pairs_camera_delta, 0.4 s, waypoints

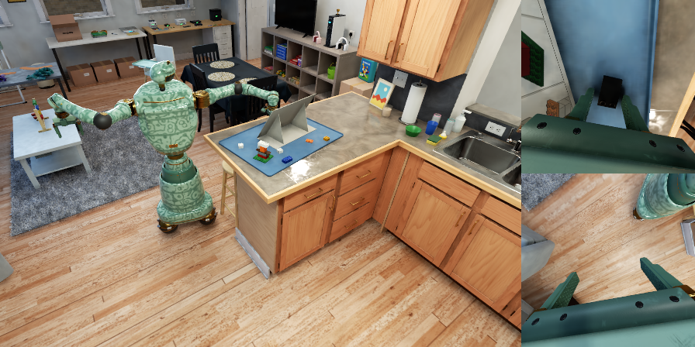R -1135 -236 1827, 0 80 60, 95 -18 24, 110. L 86 -371 2279, -1 80 60, -38 -56 74, 50. Base. Camera 1098, 0 -80 -60

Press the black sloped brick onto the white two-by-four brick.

R: position x=+0 y=+0 z=+0 | L: position x=+0 y=+3 z=+2 rotation rx=+0.0 ry=+0.0 rz=+0.0 | base forward=+0 left=+0 turn_left=+0.0
